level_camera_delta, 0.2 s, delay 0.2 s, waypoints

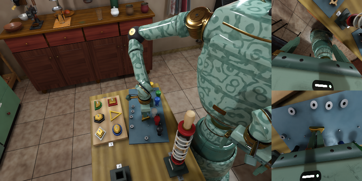R 9 764 572, 0 100 0, -7 0 100, 5. L 325 590 242, -3 100 -2, -63 0 78, 110. Base. Camera 810, -4 70 71, 100 6 0

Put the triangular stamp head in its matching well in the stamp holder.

R495485500501500500495 L500501500499500500500 B500500501
